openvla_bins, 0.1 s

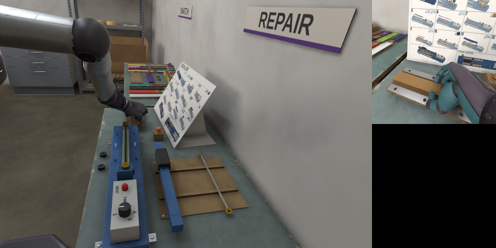R -243 -40 1083, -19 47 86, 97 -6 25, 15, tips 17 26 107, 17 66 108, 7 45 63, -10 43 56, -22 42 51. Base. Camera 511, 8 -89 -45

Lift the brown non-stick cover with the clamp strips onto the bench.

128 131 129 128 128 128 0 128 128 128 128 128 128 128 128 128 128 128 128 128 128 128 128 128 128
